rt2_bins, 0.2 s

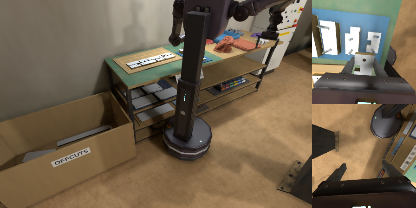R 301 -413 1137, 0 0 -100, 0 100 0, 110. L 433 187 964, -1 1 -100, -41 -91 -1, 54. Base. Camera -1300 -498 1635, 65 46 -61, 57 -82 0

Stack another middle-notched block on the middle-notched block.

0 128 128 128 128 128 128 0 146 101 129 128 128 128 153 128 128 128
